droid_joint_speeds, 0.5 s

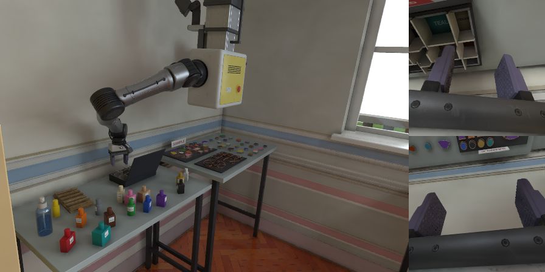R joints 120 74 -84 140 -57 105 -109, 281 -300 1442, 0 0 -100, 0 100 0, 94. L joints 44 66 -88 111 54 -61 32, 350 353 965, 1 0 -100, 38 93 0, 55. Torso joints 585. Base. Camera -643 1210 1476, 48 -84 -26, -85 -52 7

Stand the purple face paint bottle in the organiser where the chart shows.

[0.00, 0.00, 0.00, 0.00, 0.00, 0.00, 0.00, 0.00, -0.18, 0.54, -0.12, 0.33, -0.15, 0.31, -0.59, 0.41, 0.000, 0.000, 0.000, 0.000]
